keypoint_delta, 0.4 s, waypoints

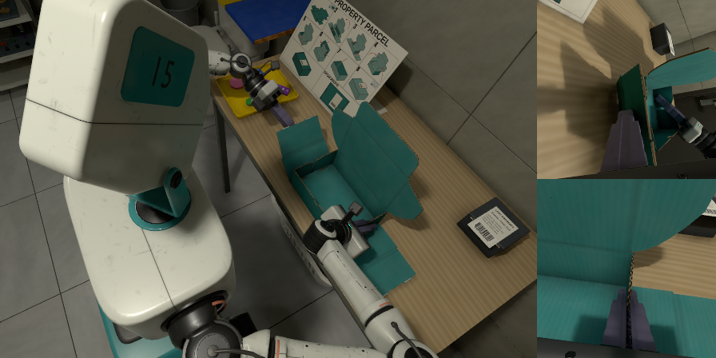R 322 860 392, 68 61 40, 49 2 -87, 3. L 124 802 664, 68 48 -56, 25 -86 -44, 0. Base. Camera 891, 4 85 53, 100 -5 0

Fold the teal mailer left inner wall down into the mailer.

R498502502503501494499500502 L503498494510465482490534517 B500500500
